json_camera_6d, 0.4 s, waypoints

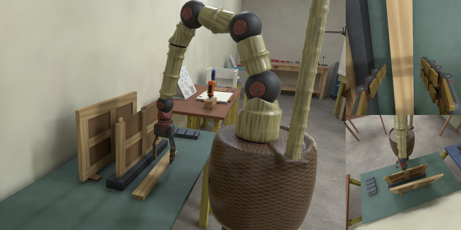R -48 214 1325, -4 96 28, 95 12 -28, 74. Base. Camera 627, 4 -96 -28
{"arm": {"position": [-0.048, 0.214, 1.325], "rotation": [0.300, -0.259, 0.918, 0.953, 0.121, -0.277], "gripper": 0.074}, "base": [0.000, 0.000, 0.000]}

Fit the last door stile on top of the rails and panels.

{"arm": {"position": [-0.051, 0.238, 1.334], "rotation": [0.300, -0.253, 0.920, 0.953, 0.124, -0.277], "gripper": 0.074}, "base": [0.000, 0.000, 0.000]}
